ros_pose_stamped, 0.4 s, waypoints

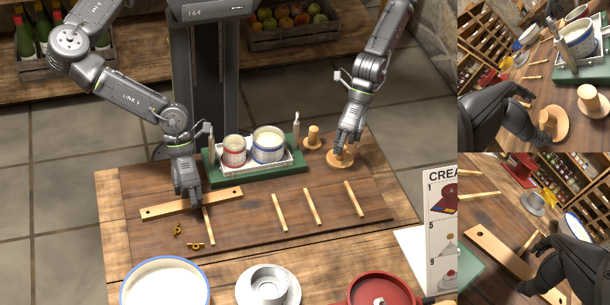R 553 -158 62, -7 0 -100, 99 8 -7, 56, tips 12 5 104, 20 73 106, 5 73 105, -9 34 56, -18 33 50. L 485 256 87, 0 0 -100, -78 63 0, 68, tips 13 1 105, 19 -79 107, 6 -80 105, -8 -34 55, -18 -33 50. Base. Camera 1569 -291 1258, -68 15 -72, 22 98 0
right_pose: {position: {x: 0.5531, y: -0.1578, z: 0.0616}, orientation: {x: -0.678, y: -0.734, z: 0.025, w: 0.025}}
right_gripper: {position: 0.0555}
right_thumb: {thumb_x: 0.0125, thumb_y: 0.0053, thumb_z: 0.1044}
right_index: {index_x: 0.0198, index_y: 0.0734, index_z: 0.1055}
right_middle: {middle_x: 0.0051, middle_y: 0.0734, middle_z: 0.1052}
right_ring: {ring_x: -0.0086, ring_y: 0.0340, ring_z: 0.0559}
right_little: {little_x: -0.0182, little_y: 0.0327, little_z: 0.0505}
left_pose: {position: {x: 0.4851, y: 0.2557, z: 0.0873}, orientation: {x: 0.430, y: -0.903, z: 0.000, w: 0.001}}
left_gripper: {position: 0.0676}
left_thumb: {thumb_x: 0.0128, thumb_y: 0.0005, thumb_z: 0.1045}
left_index: {index_x: 0.0193, index_y: -0.0792, index_z: 0.1071}
left_middle: {middle_x: 0.0056, middle_y: -0.0802, middle_z: 0.1054}
left_ring: {ring_x: -0.0080, ring_y: -0.0337, ring_z: 0.0555}
left_little: {little_x: -0.0176, little_y: -0.0326, little_z: 0.0500}
base: {forward: 0.0000, left: 0.0000, turn_left: 0.000}

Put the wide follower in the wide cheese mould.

right_pose: {position: {x: 0.5534, y: -0.1578, z: 0.0615}, orientation: {x: -0.678, y: -0.734, z: 0.024, w: 0.025}}
right_gripper: {position: 0.0560}
right_thumb: {thumb_x: 0.0128, thumb_y: 0.0045, thumb_z: 0.1044}
right_index: {index_x: 0.0198, index_y: 0.0736, index_z: 0.1055}
right_middle: {middle_x: 0.0052, middle_y: 0.0732, middle_z: 0.1052}
right_ring: {ring_x: -0.0087, ring_y: 0.0344, ring_z: 0.0555}
right_little: {little_x: -0.0180, little_y: 0.0327, little_z: 0.0505}
left_pose: {position: {x: 0.4854, y: 0.2554, z: 0.0790}, orientation: {x: 0.430, y: -0.903, z: 0.000, w: 0.001}}
left_gripper: {position: 0.0591}
left_thumb: {thumb_x: 0.0128, thumb_y: -0.0070, thumb_z: 0.1045}
left_index: {index_x: 0.0201, index_y: -0.0855, index_z: 0.1052}
left_middle: {middle_x: 0.0056, middle_y: -0.0722, middle_z: 0.1054}
left_little: {little_x: -0.0179, little_y: -0.0331, little_z: 0.0495}
base: {forward: -0.0001, left: 0.0001, turn_left: 0.000}
